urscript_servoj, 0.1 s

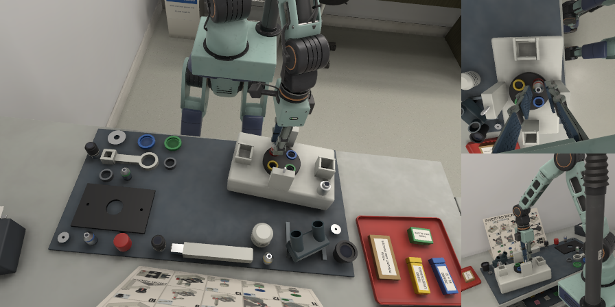R joints -26 15 0 121 0 43 109, 384 174 138, 0 0 -100, -99 -13 0, 31. Torso joints 355. Base. Camera 862 56 767, -56 -1 -83, -9 99 5
servoj([-0.4510, 0.2668, 0.0059, 2.1165, -0.0013, 0.7554, 1.8964])
rq_move(197)
set_torso([0.355])
set_base([0.000, 0.000, 0.0000])

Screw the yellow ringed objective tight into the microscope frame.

servoj([-0.4327, 0.2390, 0.0100, 2.0506, -0.0018, 0.8507, 1.8302])
